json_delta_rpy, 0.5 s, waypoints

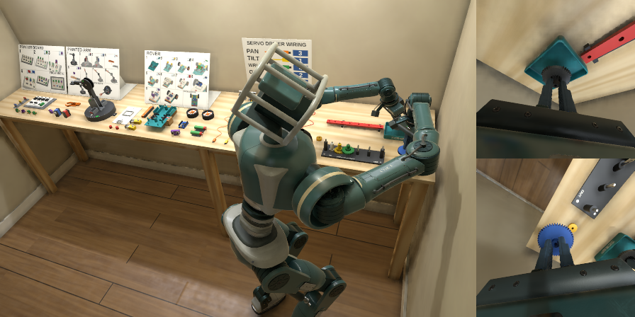R 574 -49 111, -1 -1 -100, 6 100 -1, 14. L 707 131 75, 40 -9 -91, 23 97 0, 13. Base. Camera -378 -743 1067, 26 71 -66, 88 -45 -14

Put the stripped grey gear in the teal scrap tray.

{"right": {"position": {"x": -0.1, "y": -0.1, "z": 0.1}, "grip": 0.07}, "left": {"position": {"x": -5.0, "y": -0.7, "z": -16.7}, "rotation": {"roll": 0.1, "pitch": 0.0, "yaw": 0.0}, "grip": 0.06}, "base": {"forward": -0.1, "left": 0.0, "turn_left": 0.0}}
